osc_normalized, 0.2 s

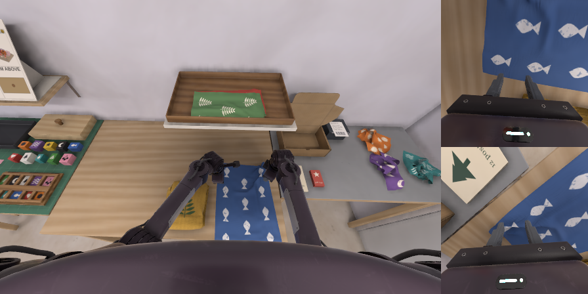R 496 -237 871, 13 1 -99, -83 55 -10, 45. L 490 -4 869, 17 -16 -97, -99 -1 -17, 47. Base. Head 0 55. Camera 128 -1 1644, 57 0 -82, 0 -100 0

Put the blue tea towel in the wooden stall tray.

[-0.066, -0.006, -0.016, -0.014, 0.043, 0.206, 0.18, -0.060, 0.001, -0.018, -0.011, 0.062, 0.000, 0.14, 0.000, 0.000, 0.000, 0.000, 0.000]
